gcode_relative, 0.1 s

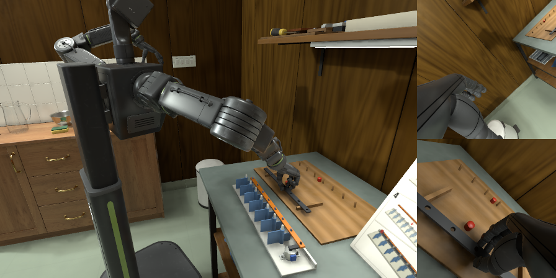R 425 -420 829, 0 0 -100, 93 -36 0, 14, tips 13 24 105, 20 50 106, 5 51 106, -8 34 55, -18 33 50. L 292 360 1231, 0 0 -100, -90 43 0, 81, tips 13 10 103, 18 -89 104, 3 -90 105, -11 -90 102, -24 -88 86. Camera -208 -868 1310, 52 77 -36, 82 -58 -4

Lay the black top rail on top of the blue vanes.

T1 G91 G1 X0.0 Y0.0 Z2.1 A0.0 B0.0 C0.0 S0.0
T1 M100 (thumb) 0.4 1.8 -0.4
T1 M100 (ring) 0.0 0.0 -2.1
T1 M100 (little) 0.9 0.0 -1.6
